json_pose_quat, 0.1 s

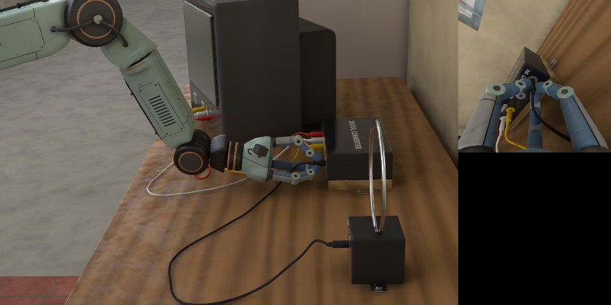R 691 -267 47, 74 -65 -15, -14 6 -99, 4, tips 0 -15 145, 4 6 145, -6 5 144. Base. Camera -199 -1199 569, 55 76 -35, 79 -60 -6
{"arm": {"position": [0.691, -0.267, 0.047], "rotation": [0.256, -0.328, 0.682, -0.601], "gripper": 0.004, "thumb": [0.000, -0.015, 0.145], "index": [0.004, 0.006, 0.145], "middle": [-0.006, 0.005, 0.144]}, "base": [0.000, 0.000, 0.000]}

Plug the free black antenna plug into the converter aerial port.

{"arm": {"position": [0.692, -0.269, 0.047], "rotation": [0.272, -0.314, 0.688, -0.595], "gripper": 0.011, "thumb": [0.000, 0.004, 0.135], "index": [-0.017, -0.010, 0.127], "middle": [0.014, -0.009, 0.128]}}
